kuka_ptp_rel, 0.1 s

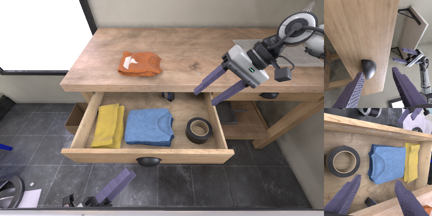R joints 94 57 -94 100 -63 66 -136, 470 -154 240, 1 55 -83, 11 83 55, 74. L joints 29 50 -125 95 -115 -82 54, 259 119 59, 68 -71 17, -13 11 99, 62. Torso joints 347. Base. Head 0 52. Camera 145 0 588, 62 0 -79, 0 -100 0

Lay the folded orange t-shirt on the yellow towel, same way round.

R: PTP_REL {A1 0.44, A2 -1.00, A3 -0.19, A4 -0.10, A5 -1.04, A6 -0.36, A7 1.16}
L: PTP_REL {A1 -0.45, A2 2.94, A3 1.22, A4 2.95, A5 -1.41, A6 2.08, A7 -0.39}
